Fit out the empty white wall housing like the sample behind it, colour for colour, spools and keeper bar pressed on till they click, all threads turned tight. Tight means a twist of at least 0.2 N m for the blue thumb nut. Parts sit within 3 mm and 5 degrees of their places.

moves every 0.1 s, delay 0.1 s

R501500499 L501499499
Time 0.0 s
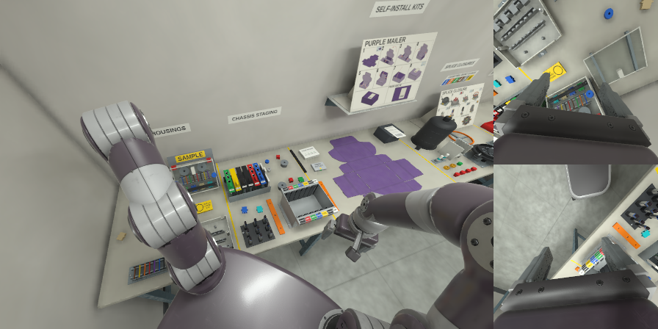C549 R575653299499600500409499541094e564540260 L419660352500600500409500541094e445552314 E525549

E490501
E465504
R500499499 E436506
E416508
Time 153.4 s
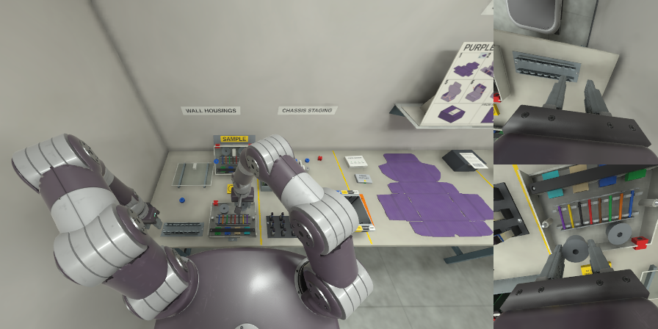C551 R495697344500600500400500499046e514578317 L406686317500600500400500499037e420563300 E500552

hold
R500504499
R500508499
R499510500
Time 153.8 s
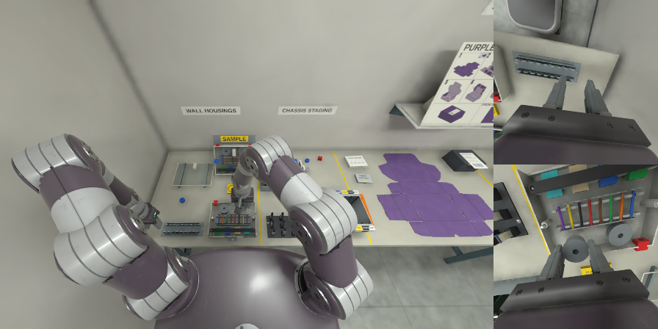C551 R495699344500600500400500499046e513579318 L406686317500600500400500499037e420563300 E500552

R499511500499501500500
R500512500
R501513499500500501500
R501513499
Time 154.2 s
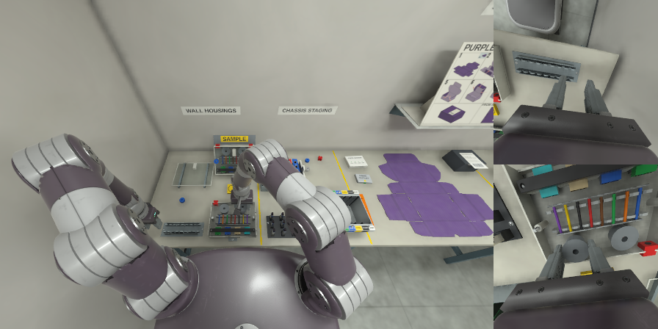C551 R495704344500600499400500500046e512584319 L406686317500600500400500499037e420563300 E500552

R501512499
R501511499
R501512498
R501513498
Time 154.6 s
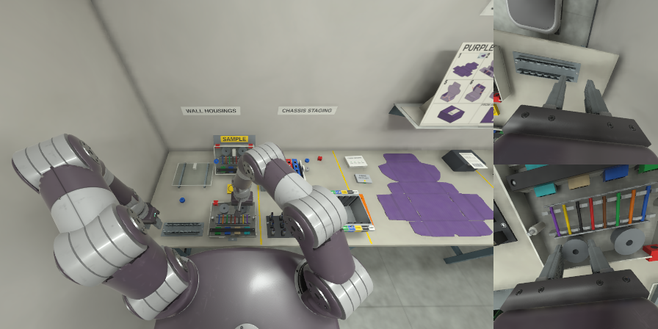C551 R494708345499600500400499499046e512588322 L406686317500600500400500499037e420563301 E500552

hold
hold
hold
hold
R501502498
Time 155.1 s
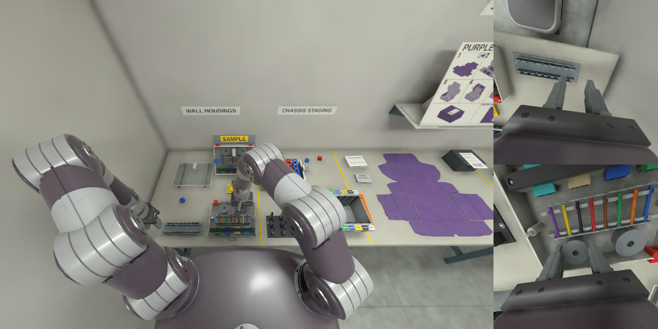C551 R494709345499600500400499499045e511589322 L406686317500600500400500499037e420563301 E500552

R501497498
R501496498
hold
hold
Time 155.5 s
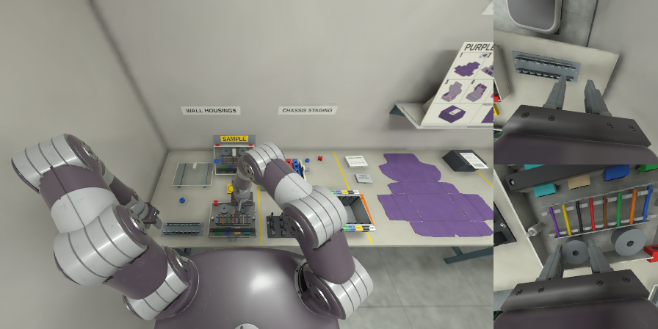C551 R494708344500600499400500500045e512588320 L406686317500600500400500499037e420563299 E500552

hold
R501499499
hold
hold
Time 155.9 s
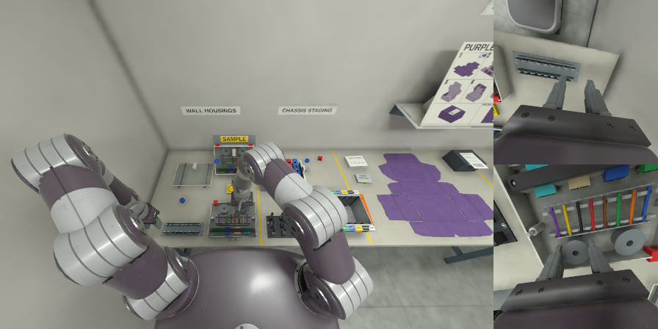C551 R494708344500600499400500500045e512587320 L406686317500600500400500499037e420563300 E500552

R501500499
R501502499500500500512
hold
R500498499
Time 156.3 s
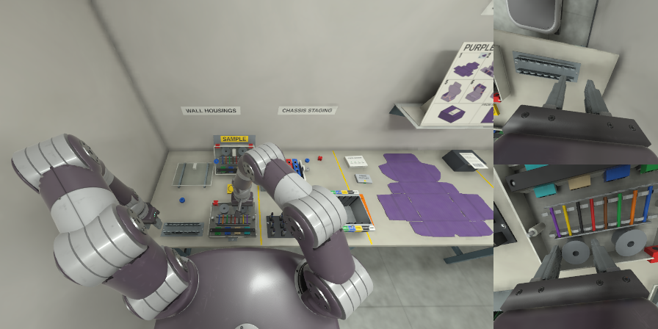C551 R495708344500600499400500500057e512588321 L406686317500600500400500499037e420563300 E500552

R500490499
R501483499
R501487499
hold
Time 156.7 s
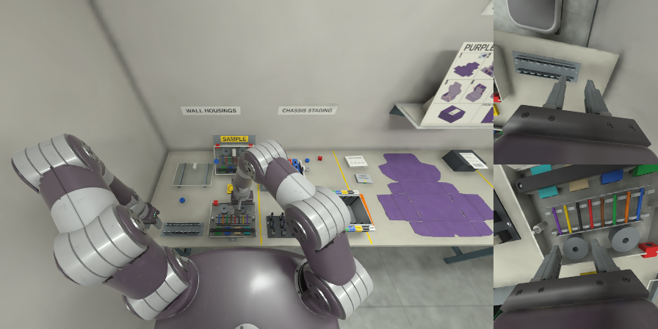C551 R494704344499600500400499500057e512585320 L406686317500600500400500499037e420563300 E500552

hold
R501500500500500500460
R501500499500500500460
R501499499500500500460
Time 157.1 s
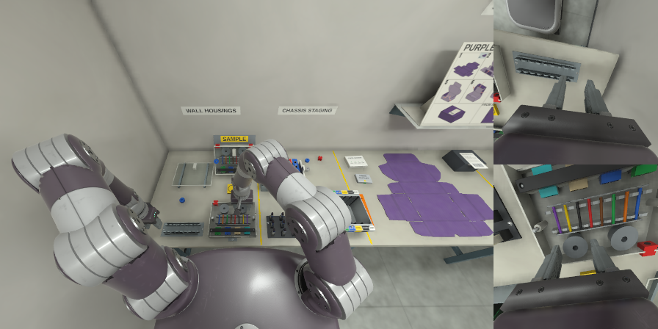C551 R494704344500600499400500500040e512584319 L406686317500600500400500499037e420563300 E500552

R501499499500500500476
hold
hold
R501500499
R501503499
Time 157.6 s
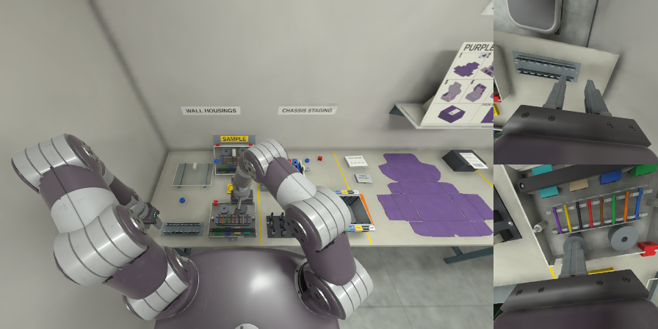C551 R494704344500600499400500500000e512584319 L406686317500600500400500499037e420563300 E500552

R501506499
R501508499
R501512499
R501512499500500500500
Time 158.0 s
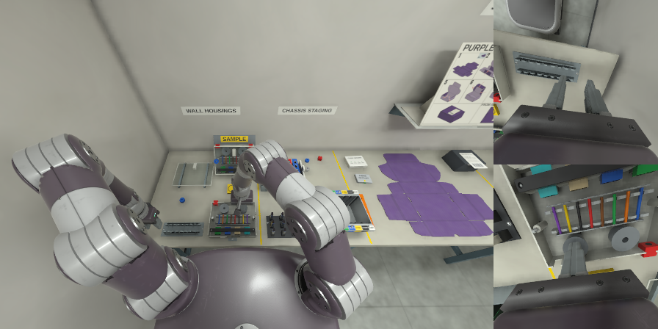C551 R494705345500600500400500500000e512585321 L406686317500600500400500499037e420563300 E500552

R501511499
R501504499
R501497499500500500540
R501496499500500500540
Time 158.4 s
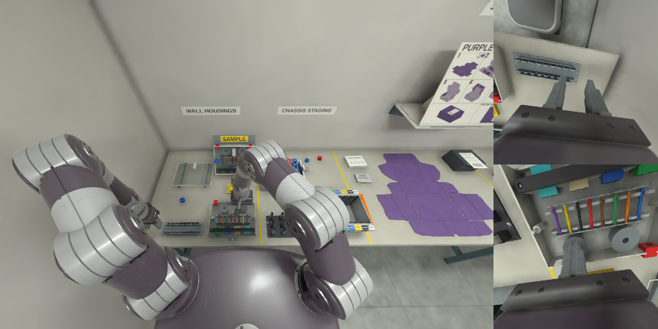C551 R494705345500600500400500500000e512585320 L406686317500600500400500499037e420563300 E500552

R501496499500500500540
R502498498500500500517
R501499499
hold
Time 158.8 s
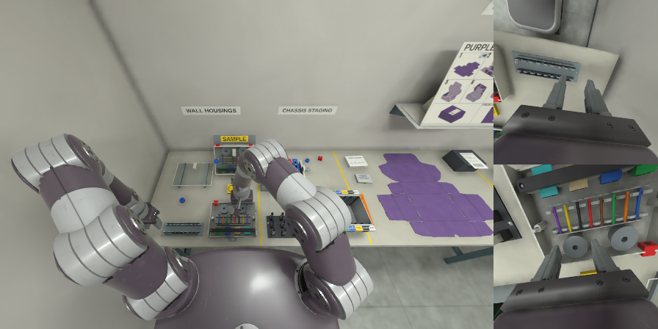C551 R495704344500600500400500500057e512584319 L406686317500600500400500499037e420563300 E500552

hold
R501503499
R501507499
R501509499
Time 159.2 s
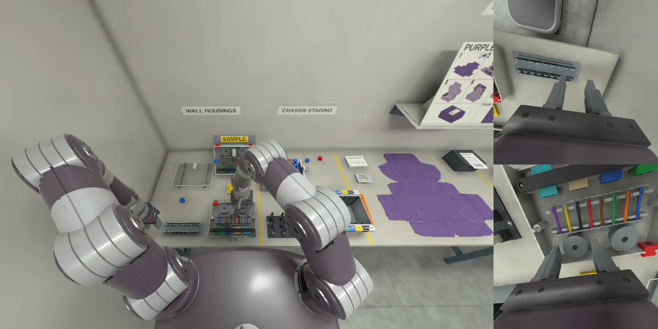C551 R494704344500600499400500500057e512585319 L406686317500600500400500499037e420563300 E500552

R501508499
R501505499
hold
hold
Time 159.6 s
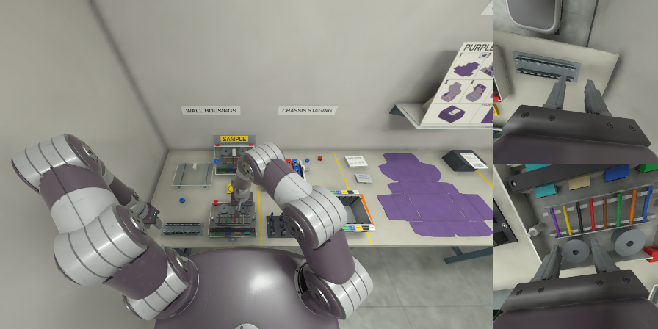C551 R495708344500600499400500500057e511588320 L406686317500600500400500499037e420563300 E500552

R501499499500500501479
hold
hold
hold
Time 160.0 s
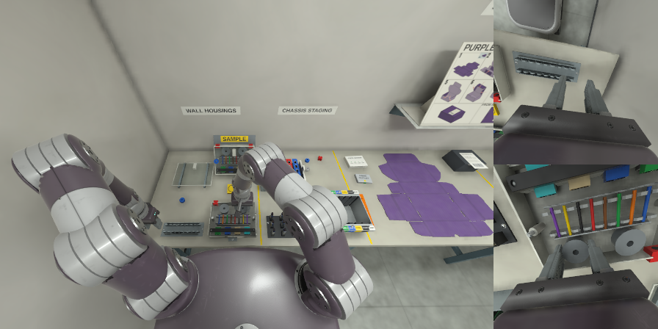C551 R495708344499600499400499500046e512588321 L406686317500600500400500499037e420563300 E500552

hold
hold
R501498499
R501496499
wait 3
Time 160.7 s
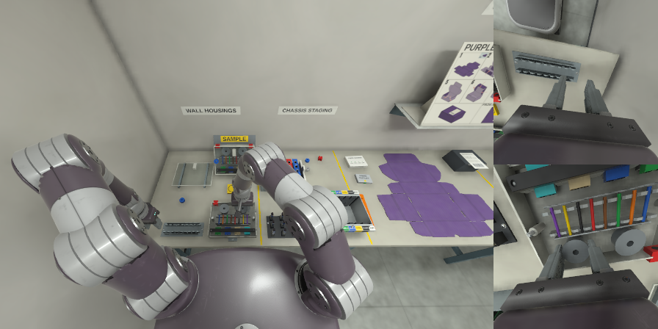C551 R495708344499600499400499500045e512587320 L406686317500600500400500499037e420563299 E500552

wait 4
R501496499500500500512
hold
hold
hold
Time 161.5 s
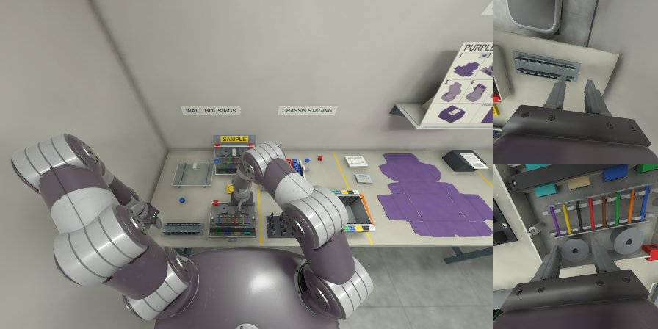C551 R495707344499600499400499500057e512587320 L406686317500600500400500499037e420563300 E500552

R501495499
R501487500
R506479502500501500500
R515473506500503500500
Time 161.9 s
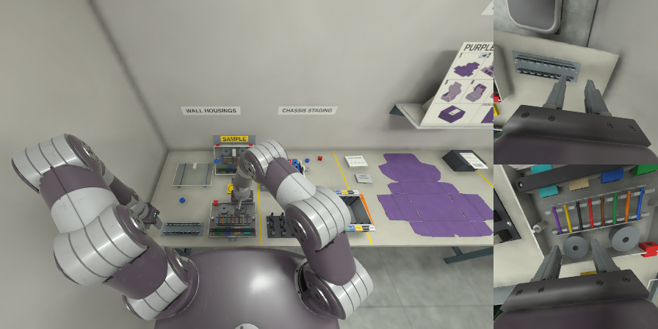C551 R495703344499600499400499500057e512585320 L406686317500600500400500499037e420563300 E500552

R526472510500505500500
R536476515500506499500
R541480518500507499500
R542482519500508499500
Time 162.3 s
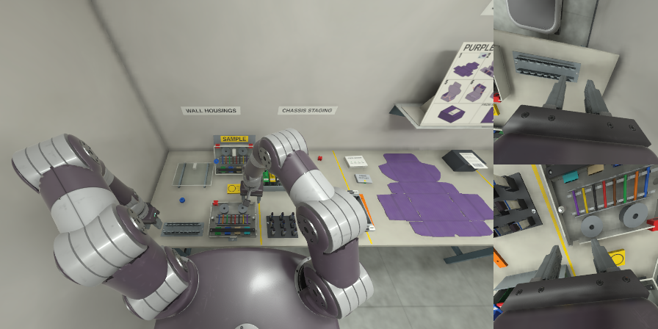C551 R507693350499600500400500507057e521576320 L406686317500600500400500499037e420563300 E500552

R542481518500508499500
R543481518500508499500
R543481518501508499500
R542481518501508499500
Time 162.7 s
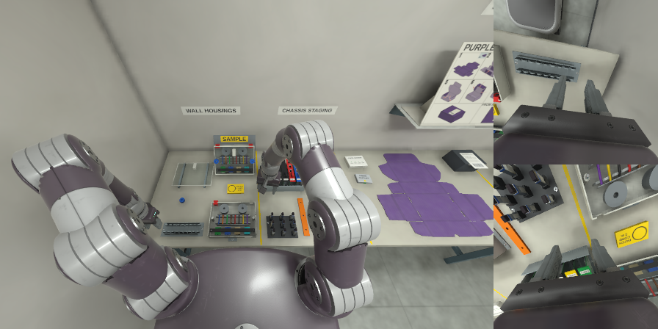C551 R524684359500600500402500519057e533570321 L406686317500600500400500499037e420563300 E500552

R539482517500507499500
R533485514500506500500
R523490509500504500500
R511495504
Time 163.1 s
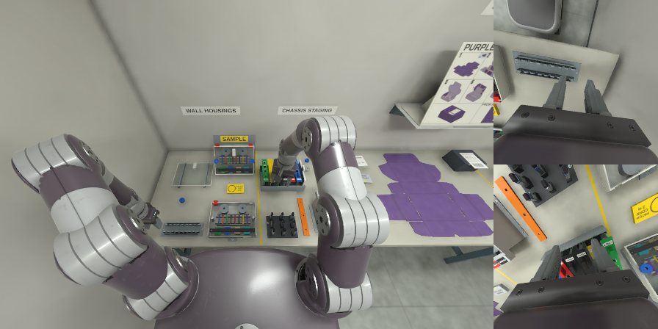C551 R539678366499600500404499529057e543567322 L406686317500600500400500499037e420563300 E500552

hold
hold
hold
B503498500
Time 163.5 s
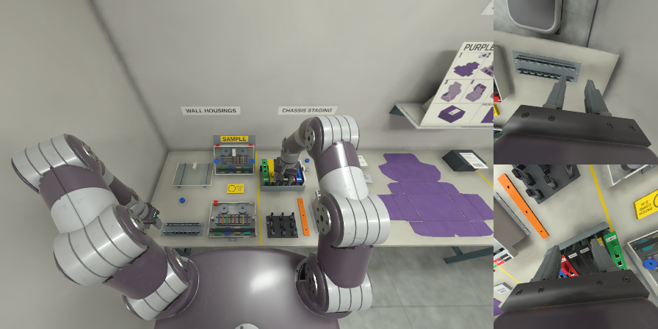C551 R541677366500600500404500529057e545567322 L406686317500600500400500499037e420563300 E500552

B512493500
B524485500
B535477500
B543472501
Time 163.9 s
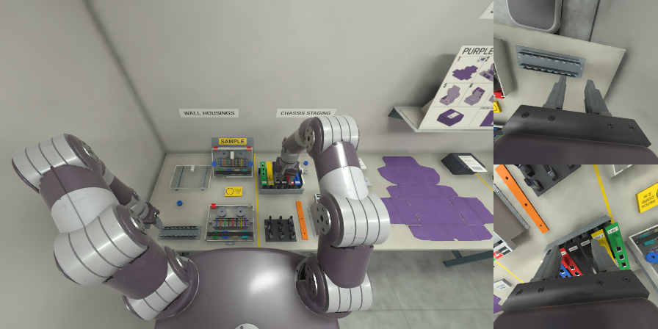C551 R542676368500600501404500529057e545567322 L407686318501600501400501499037e420563300 E500552

B548469501
B549468500
B547470500
B541474501
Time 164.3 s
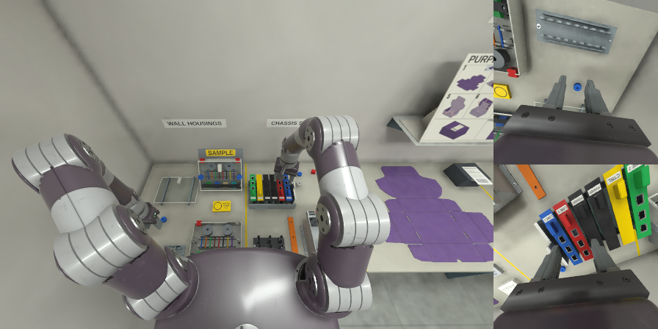C551 R540677366500600500404500529057e543567319 L405686317500600500400500499037e418563296 E500552

B533479501
B522486500
hold
hold
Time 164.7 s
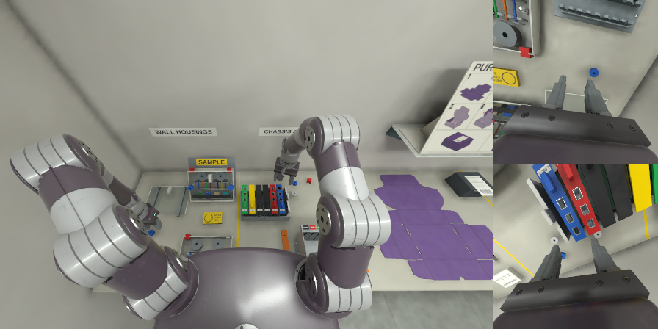C552 R540678365499600500404499529057e543567319 L405686315500600500400500499037e418563297 E500552

hold
hold
hold
hold
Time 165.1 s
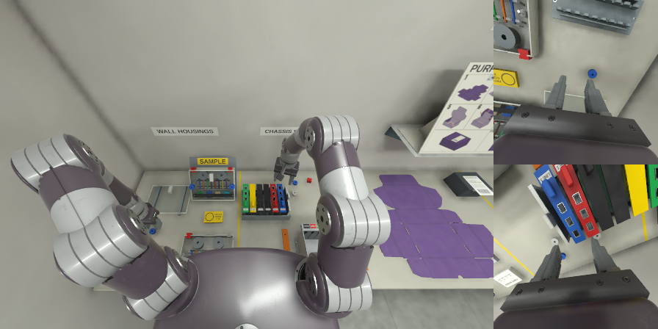C551 R541677367500600500404500529057e546567323 L406686317500600500400500499037e421563301 E500552

hold
hold
hold
hold
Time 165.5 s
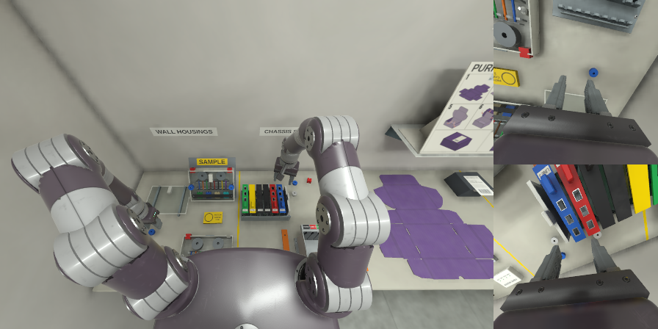C551 R541677366500600500404500529057e545567322 L406686317500600500400500499037e420563299 E500552

R511502504500500500480
R522506509
R532513513
R539520516
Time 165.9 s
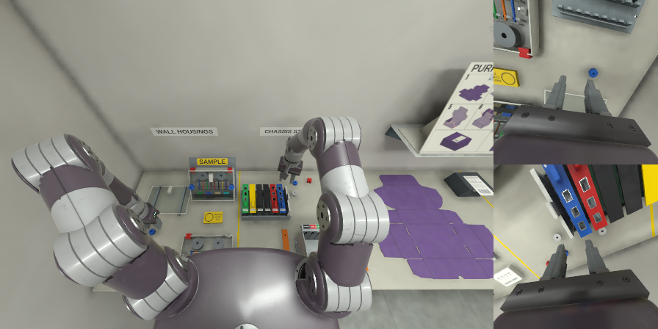C551 R547679369500600500404500529037e548569323 L406686317500600500400500499037e420563300 E500552

R542523517
R542523518
R542524518
R542524517
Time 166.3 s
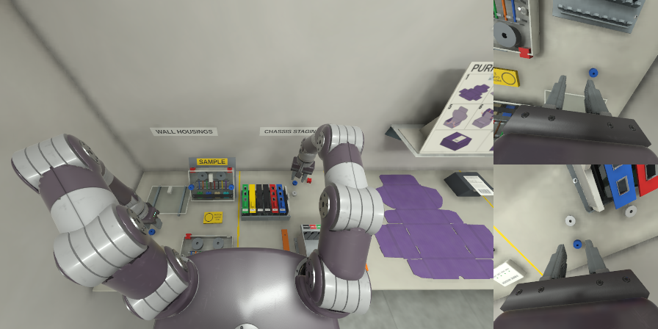C551 R564689378499600499404499529037e558580330 L406686317500600500400500499037e420563299 E500552

R542524517
R540522517
R533518513501501499500
R524513509
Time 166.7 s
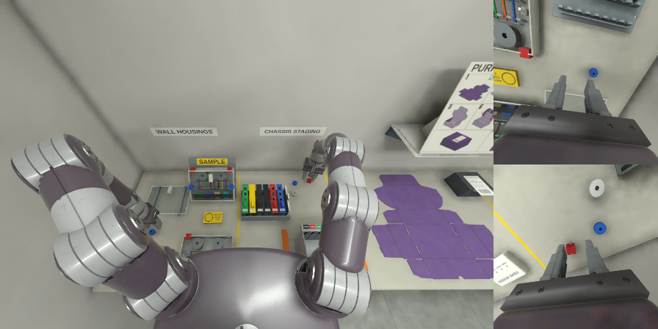C551 R581699386499600499404499529037e568595335 L405686317500600500400500499037e420563299 E500552

R513506505
R505501502
hold
hold
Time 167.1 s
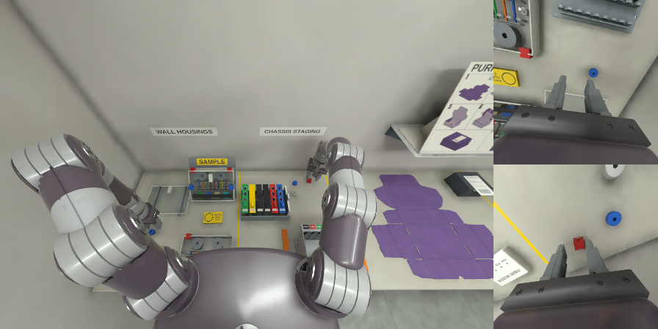C551 R586702388500600500405500530037e572602336 L405686317500600500400500499037e420563299 E500552

hold
R498510504
R497519508
R498521505
R500517501
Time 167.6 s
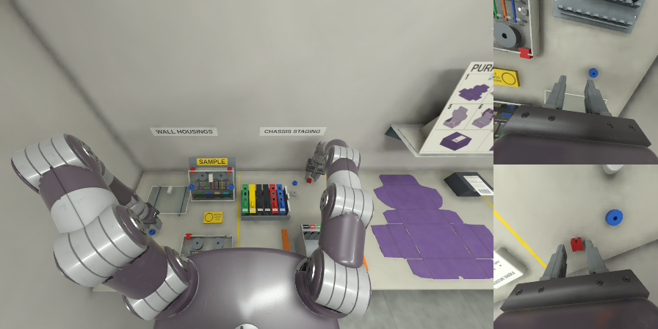C551 R585706390500600500405500530037e571607337 L405686317500600500400500499037e420563300 E500552

R500510499
hold
hold
R500499499500500500472
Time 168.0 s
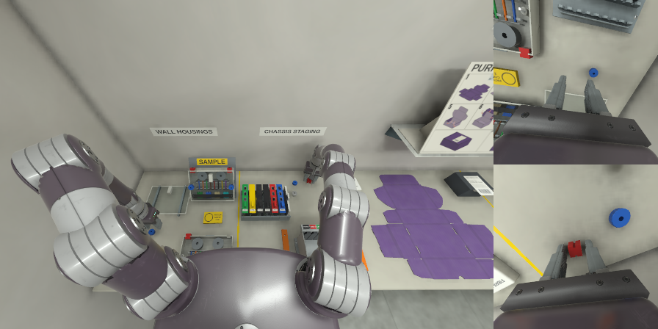C551 R585712391500600500405500530037e571612337 L405686317500600500400500499037e420563299 E500552

hold
hold
hold
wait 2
R501493499
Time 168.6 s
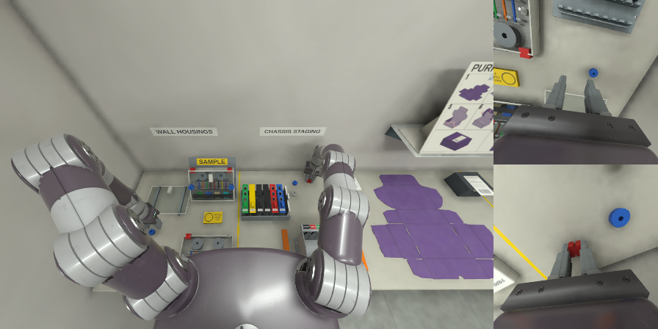C551 R585711391500600500405500530021e571612338 L405686317500600500400500499037e420563299 E500552

R500485498
R494472495501502500500
R486462489500505500500
R475463481499508500500
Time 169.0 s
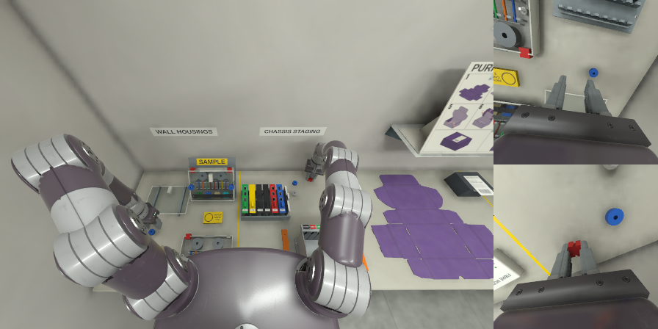C551 R584705390500600501405500531021e570605337 L405686316500600500400500499037e419563299 E500552

R464470474499511500500
R459474470500513500500
R459475469499514501500
R459475470499514501500
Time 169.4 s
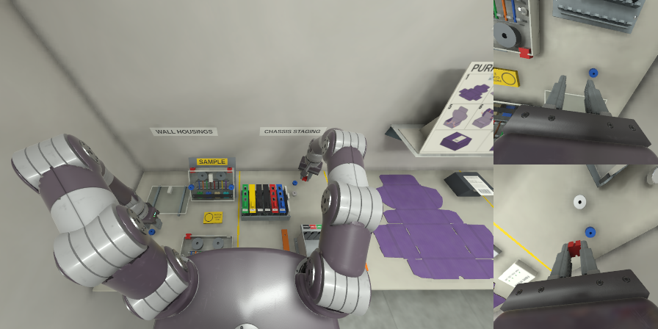C551 R571692380501600501411500545021e562584332 L406686317500600500400500499037e420563299 E500552

R459476470499514501500
R458477469499514501500
R458479468499514501500
R456484467499515501500
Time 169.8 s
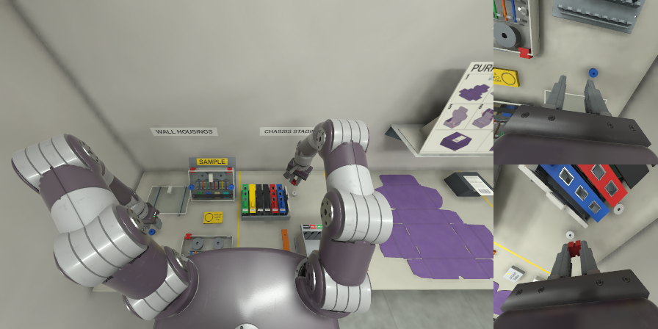C551 R554681367501600501422500563021e552570323 L406686317500600500400500499037e420563300 E500552

R455489467500515501500
R455493467500515501500
R455494466499515501500
R455496466499516501500
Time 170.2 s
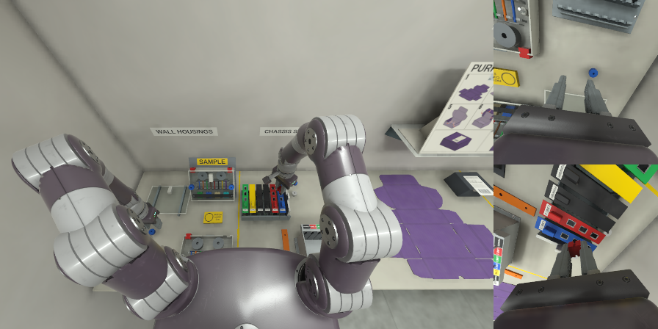C551 R535676352501600501438500579021e541561314 L406686317500600500400500499037e420563300 E500552

R455499466500516501500
R455500466500515502500
R455500466500515502500
R456505467499515501500
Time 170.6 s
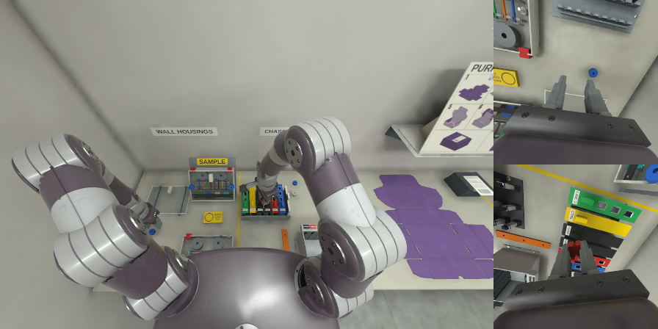C551 R516675338501600501458500591021e530558306 L406686317500600500400500499037e420563300 E500552

R457512468499514501500
R459522469500514502500
R462529471500513502500
R464532472499512501500
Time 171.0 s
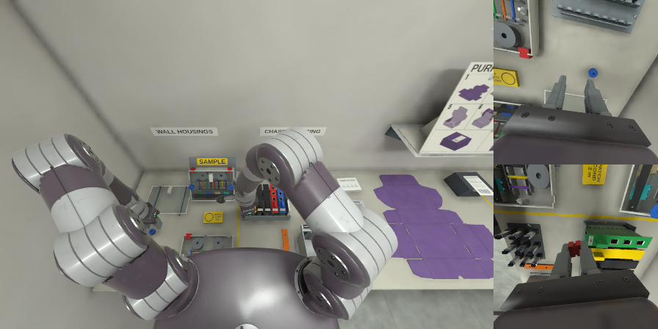C551 R497681324501600500479500598021e517561301 L406686317500600500400500499037e420563300 E500552

R465532472499512501500
R471530476500511502500
R478526482500508502500
R488515490500504501500
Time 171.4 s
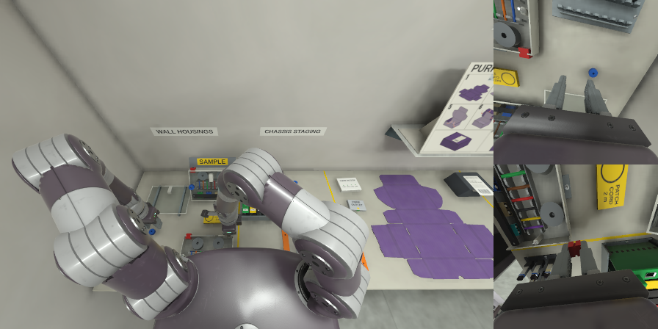C551 R483695313500600500496500600021e503572299 L406686317500600500400500499037e420563300 E500552

R497505496
hold
hold
hold
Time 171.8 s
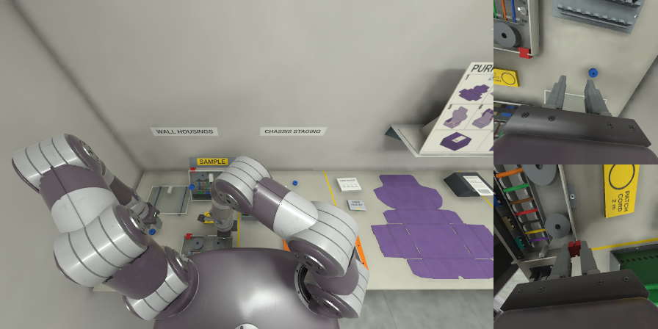C551 R480699311500600500500500600021e500576298 L406686317500600500400500499037e420563300 E500552

hold
hold
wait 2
R503504500500500501500
R504508500
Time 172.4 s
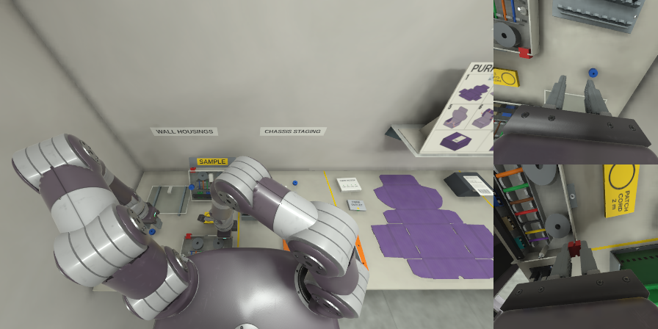C551 R480699311499600500500500600021e500576298 L406686317500600500400500499037e420563300 E500552

R504510500500500501500
R502512499
R501515499
R501519499
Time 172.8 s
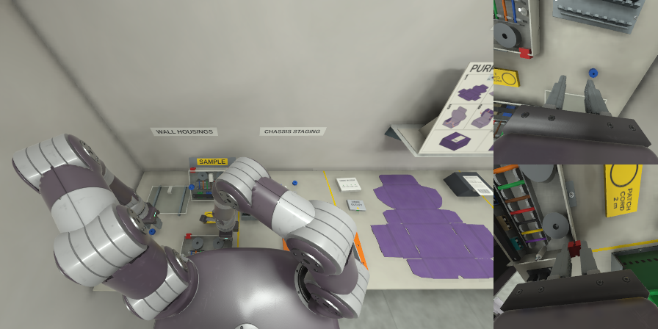C551 R480701311498600500500500600021e499578300 L406686317500600500400500499037e420563301 E500552

R501519499
hold
hold
hold
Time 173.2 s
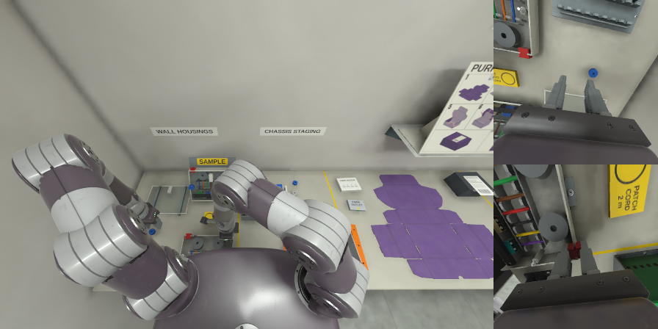C551 R481705311500600499500501600021e498581300 L406686317500600500400500499037e420563300 E500552

R500493499500500502500
R500483499
R500479499
R500486499
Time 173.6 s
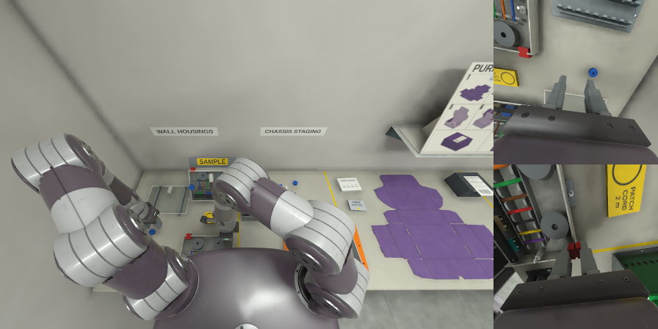C551 R481701310498600499499501600021e499579299 L406686317500600500400500499037e421563299 E500552

hold
R500498500
hold
hold
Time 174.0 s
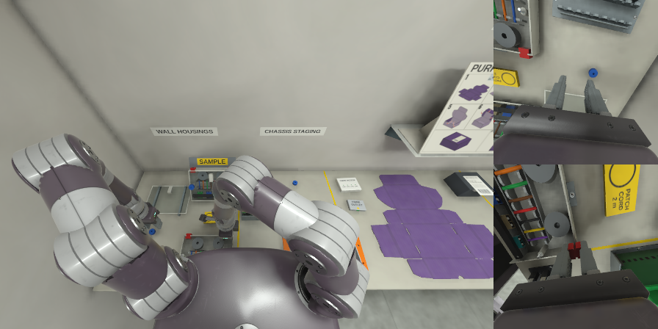C551 R481699311498600499500501600021e500576299 L406686317500600500400500499037e420563300 E500552

hold
hold
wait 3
R502503499500500496500
R502507500501500493500
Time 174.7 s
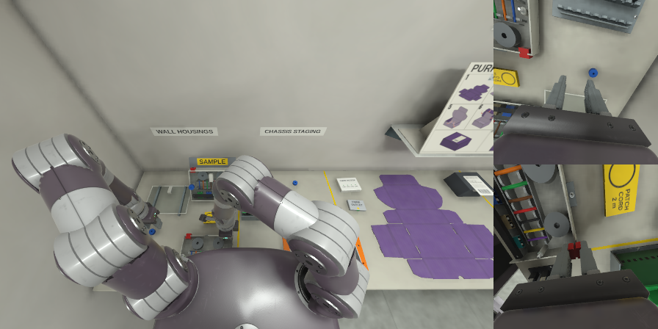C551 R481699311498600499500501600021e500576299 L406686317500600500400500499037e420563300 E500552

R502511500501500494500
R501513500501500496500
R502514499
R501514499
